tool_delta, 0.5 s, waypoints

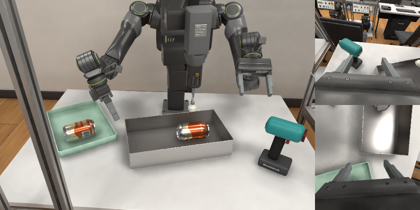R -169 548 826, 36 92 -17, 31 -29 -91, 90. L 318 431 769, -7 53 -85, -100 -1 8, 80. Camera 657, -1 53 85, 100 1 0

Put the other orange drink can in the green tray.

R660564570511529521500 L500499500
